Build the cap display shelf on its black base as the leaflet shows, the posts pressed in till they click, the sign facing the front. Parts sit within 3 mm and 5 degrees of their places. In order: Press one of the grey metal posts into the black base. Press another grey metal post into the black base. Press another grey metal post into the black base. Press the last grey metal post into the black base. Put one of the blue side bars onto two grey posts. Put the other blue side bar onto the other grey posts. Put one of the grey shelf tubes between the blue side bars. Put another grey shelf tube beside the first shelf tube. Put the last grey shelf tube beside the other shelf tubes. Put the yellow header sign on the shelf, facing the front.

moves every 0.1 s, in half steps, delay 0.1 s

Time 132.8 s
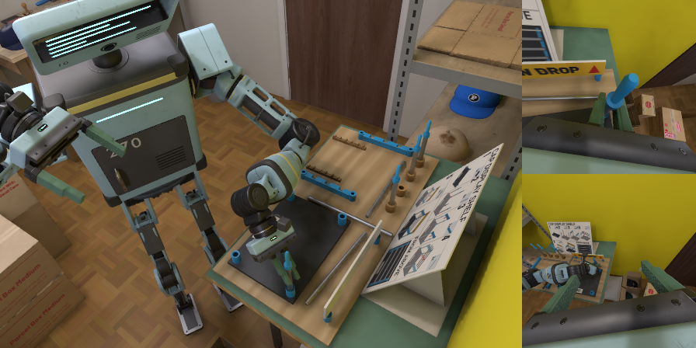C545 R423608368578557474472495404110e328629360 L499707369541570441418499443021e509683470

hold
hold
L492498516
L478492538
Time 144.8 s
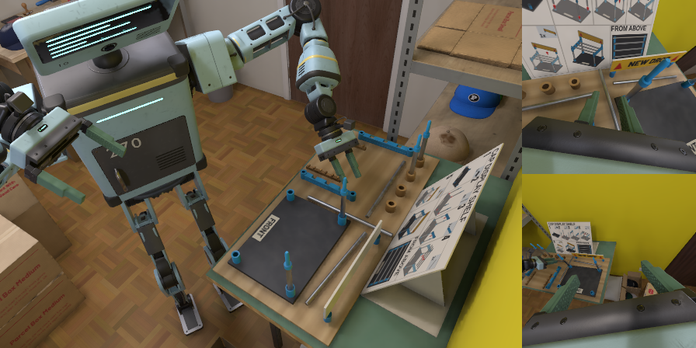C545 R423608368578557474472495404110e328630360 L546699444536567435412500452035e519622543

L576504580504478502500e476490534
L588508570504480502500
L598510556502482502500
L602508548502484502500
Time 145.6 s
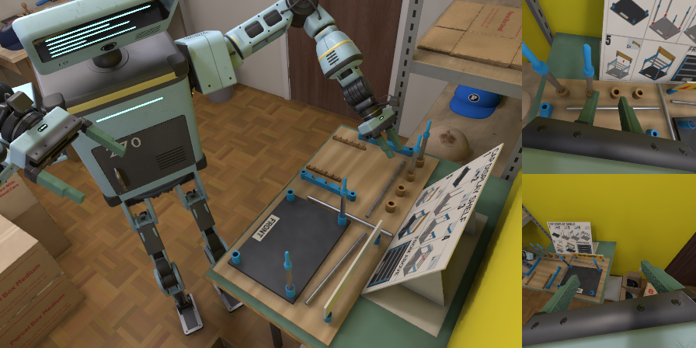C545 R423608368578557474472495404110e327629360 L584702469549570448427500432035e517616544

L552502518500494500500
L528500510
hold
L502498500
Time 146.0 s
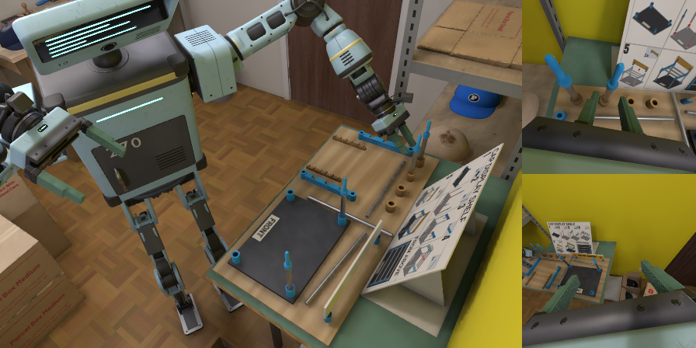C545 R423608368578557474472495404110e327629360 L593702472550570449429500429035e520613535

hold
hold
L502504498
L510514490
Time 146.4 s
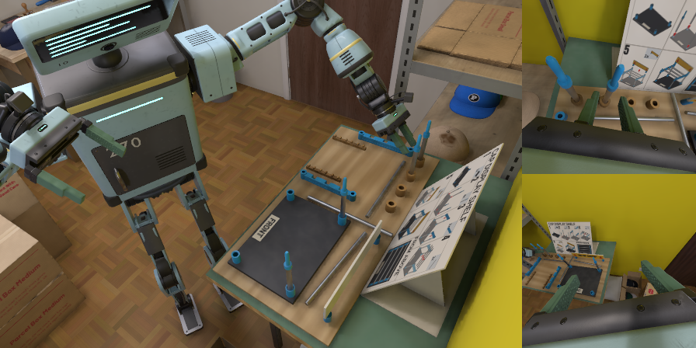C545 R423608368578557474472495404110e327629360 L593702471550570450429500429035e520613535

L520528480
L526536476
L526536476
L520524482
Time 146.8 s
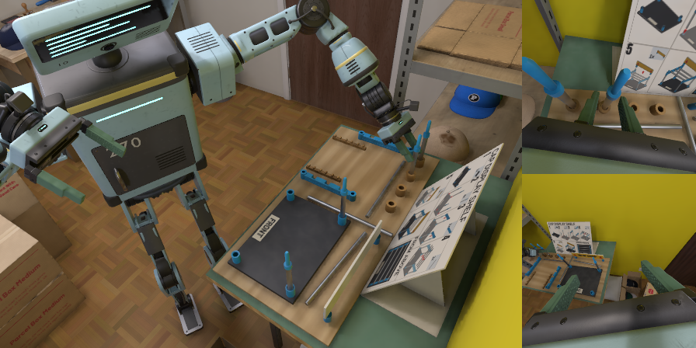C545 R423608368578557474472495404110e327629360 L598708467550570450429500429035e524617530

L510514492
L504504496
hold
hold
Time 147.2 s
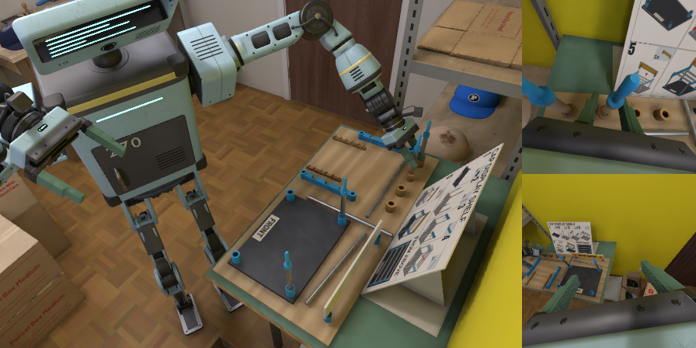C545 R423608368578557474472495404110e327629360 L599711465550570449429500429035e526620526

L500500500500500500465
hold
hold
hold
hold
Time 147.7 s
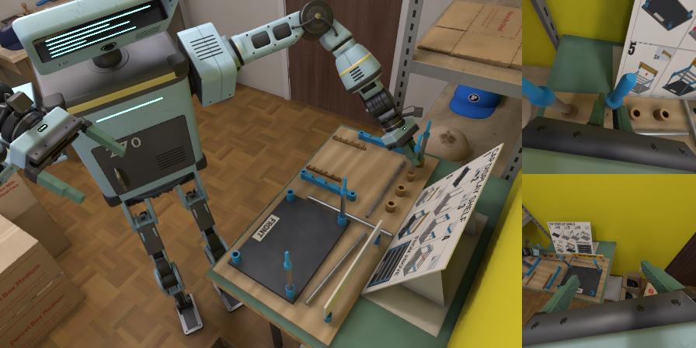C545 R423608368578557474472495404110e327629360 L599711465550570449429500429013e526621526

hold
L500494500
L502468500
L498440500
L474426500
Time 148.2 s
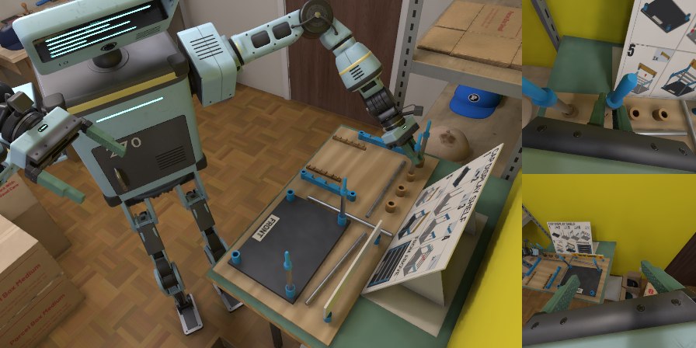C545 R423608368578557474472495404110e327630360 L600709465550570449429499429013e526618525

L450428502
L442452504500502500500
L444478504
L444494502500504502500
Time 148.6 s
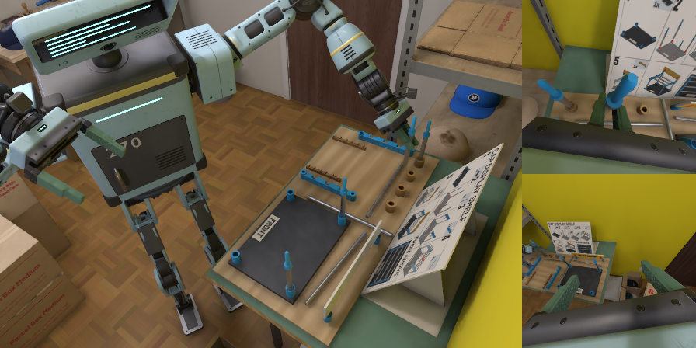C545 R423608368578557474472495404110e327629360 L591694466550570449429500430013e519606532

L442492500
L432490502
L420488504500504500500
L410486506
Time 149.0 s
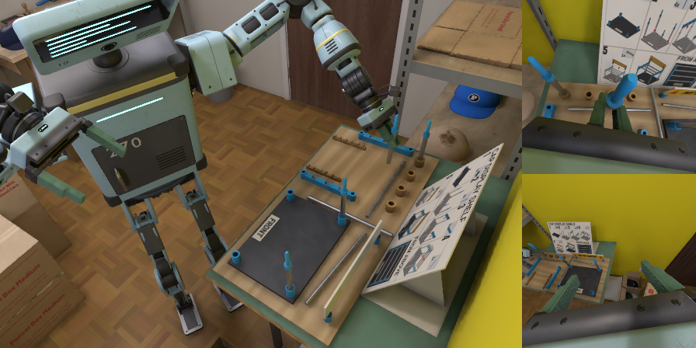C545 R423608368578557474472495404110e327630360 L578692467549570449428500431013e514609545

L400486508500504500500
L394486508500504500500
L390484509500504502500
L398486506500510502500
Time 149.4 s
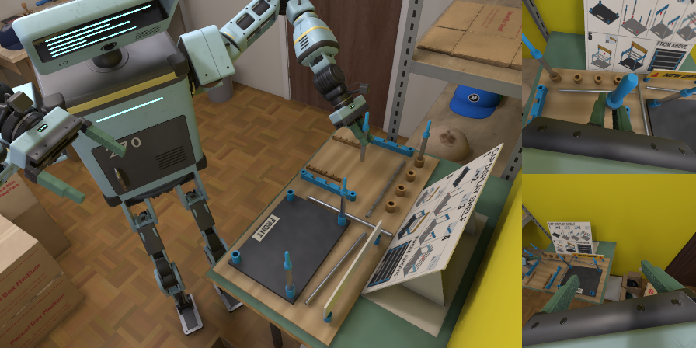C545 R423608368578557474472495404110e327630360 L557689468548570447426500433013e505609557

L418494504500520502500
L436502498500528502500
L448508488500536500500
L452510480500538500500
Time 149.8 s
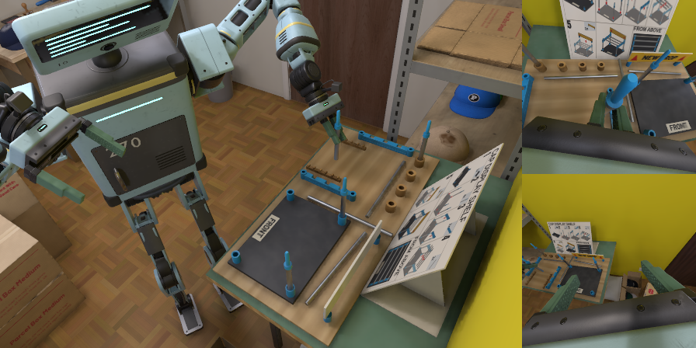C545 R423608368578557474472495404110e327629360 L538687469540570441418500443013e497606562

L452508472500538500500e510486480
L452506468500538500500e516482472
L450504466500538500500e522474462
L450502468500538500500
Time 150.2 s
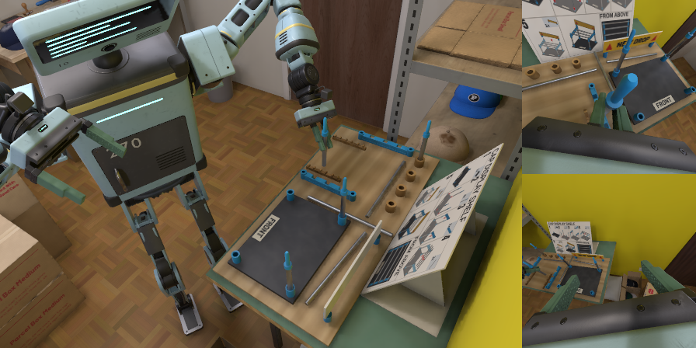C545 R423608368578557474472495404110e328630360 L528689464523570433405500468013e499602558

L448504468500538502500
L446502470500538502500
L446502472500538500500
L446500476500538500500e520470442
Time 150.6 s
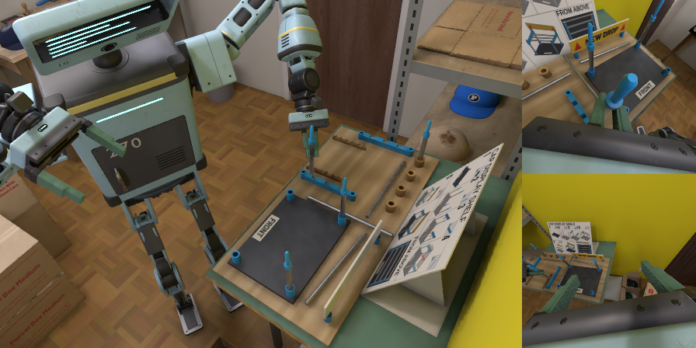C545 R423608368578557474472495404110e328630360 L516690457502571429400500497013e504596548

L444500480500538500500
L444502482500538500500
L448508484500538500500e518482438
L460516486500534500500e522494442
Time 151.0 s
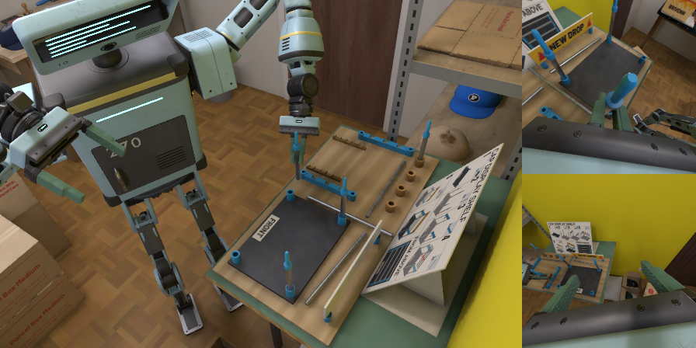C545 R423608368578557474472495404110e327629360 L504690452482571432403500525013e508591536

L478530490500522502500e528516458
L492530494500510500500e524524478
L498518500500504500500e514514492
Le504504498
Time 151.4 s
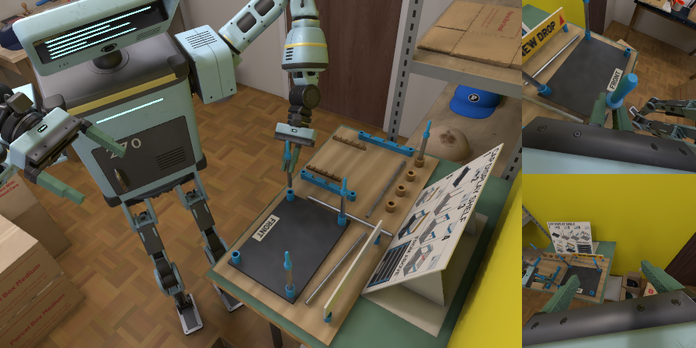C545 R423608367578557474472495404110e328630360 L498696449470571436409499542013e514592527

L500500500
hold
hold
hold
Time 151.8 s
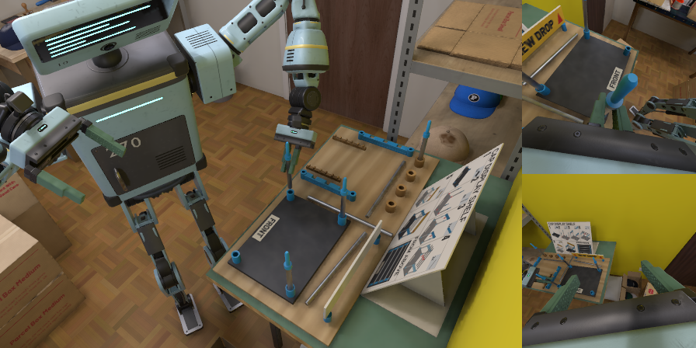C545 R423608368578557474472495404110e327630360 L498696449470571436410499543013e514593526

hold
L498508500498500500500
L498516500
L500520502498500500500
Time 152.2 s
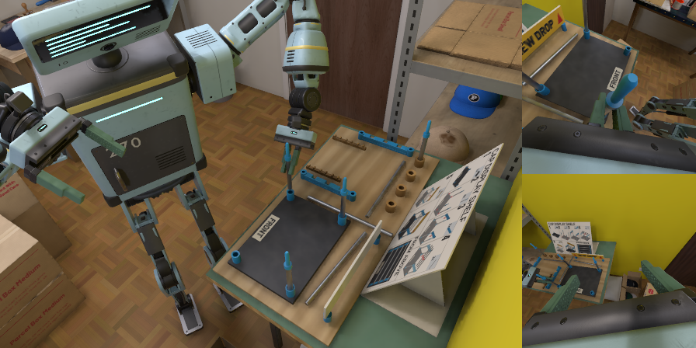C545 R423608368578557474472495404110e327629360 L498698449470570436409500543013e515594527

L500518502
L500518500
L500518500
L500518500
